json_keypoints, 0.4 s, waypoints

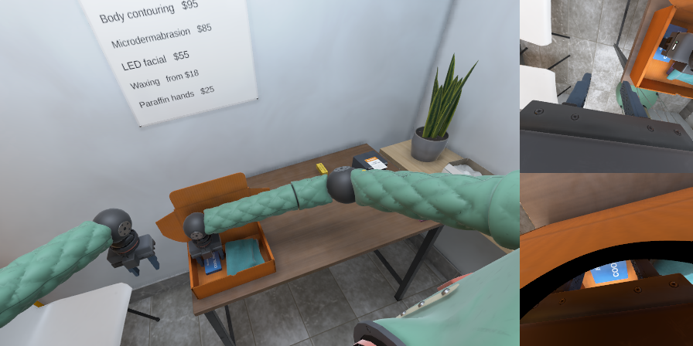R 682 314 20, 0 0 -100, -8 -100 0, 69. L 622 493 196, 0 0 -100, -9 -100 0, 50. Base. Camera 100 245 856, 74 -22 -64, -37 -92 -12
{"right": {"points": [682.5, 314.6, 139.6, 685.9, 358.9, 19.6, 678.5, 270.0, 19.7]}, "left": {"points": [622.4, 493.8, 315.7, 619.2, 458.6, 195.8, 625.4, 528.1, 195.5]}, "base": [0.0, 0.0, 0.000]}

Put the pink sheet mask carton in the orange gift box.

{"right": {"points": [675.7, 303.3, 243.4, 680.5, 347.7, 123.4, 673.1, 258.8, 123.4]}, "left": {"points": [622.4, 493.7, 315.7, 619.3, 458.5, 195.8, 625.4, 528.0, 195.6]}}
